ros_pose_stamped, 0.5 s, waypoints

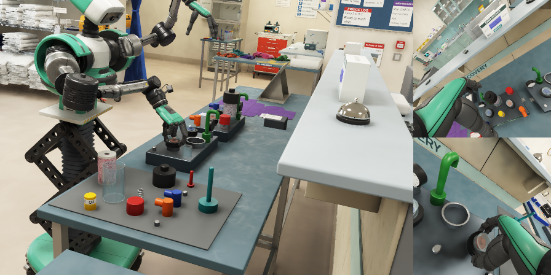R 444 -137 81, 1 2 -100, 95 -30 1, 51, tips 15 13 124, 24 79 125, 6 79 125, -10 43 56, -22 42 51. L 426 252 447, 0 0 -100, -100 0 0, 96, tips 15 12 123, 21 -106 124, 4 -106 125, -13 -107 122, -28 -104 102. Base. Camera 818 -1459 575, -18 93 -33, 97 21 8
right_pose: {position: {x: 0.4438, y: -0.1367, z: 0.0807}, orientation: {x: -0.806, y: -0.592, z: -0.009, w: 0.003}}
right_gripper: {position: 0.0515}
right_thumb: {thumb_x: 0.0146, thumb_y: 0.0125, thumb_z: 0.1244}
right_index: {index_x: 0.0242, index_y: 0.0786, index_z: 0.1253}
right_middle: {middle_x: 0.0061, middle_y: 0.0794, middle_z: 0.1251}
right_ring: {ring_x: -0.0099, ring_y: 0.0431, ring_z: 0.0557}
right_little: {little_x: -0.0219, little_y: 0.0419, little_z: 0.0506}
left_pose: {position: {x: 0.4260, y: 0.2524, z: 0.4471}, orientation: {x: -0.708, y: 0.706, z: 0.001, w: 0.002}}
left_gripper: {position: 0.0960}
left_thumb: {thumb_x: 0.0151, thumb_y: 0.0120, thumb_z: 0.1231}
left_index: {index_x: 0.0211, index_y: -0.1057, index_z: 0.1242}
left_middle: {middle_x: 0.0040, middle_y: -0.1062, middle_z: 0.1253}
left_ring: {ring_x: -0.0125, ring_y: -0.1069, ring_z: 0.1215}
left_little: {little_x: -0.0281, little_y: -0.1044, little_z: 0.1022}
base: {forward: 0.0000, left: 0.0000, turn_left: 0.000}

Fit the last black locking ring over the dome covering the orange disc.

right_pose: {position: {x: 0.4436, y: -0.1375, z: 0.0803}, orientation: {x: -0.802, y: -0.598, z: -0.008, w: 0.003}}
right_gripper: {position: 0.0560}
right_thumb: {thumb_x: 0.0148, thumb_y: 0.0100, thumb_z: 0.1244}
right_index: {index_x: 0.0243, index_y: 0.0816, index_z: 0.1252}
right_middle: {middle_x: 0.0060, middle_y: 0.0822, middle_z: 0.1255}
right_ring: {ring_x: -0.0100, ring_y: 0.0434, ring_z: 0.0556}
right_little: {little_x: -0.0216, little_y: 0.0420, little_z: 0.0505}
left_pose: {position: {x: 0.4263, y: 0.2523, z: 0.4468}, orientation: {x: -0.708, y: 0.706, z: 0.001, w: 0.002}}
base: {forward: -0.0001, left: 0.0001, turn_left: 0.000}
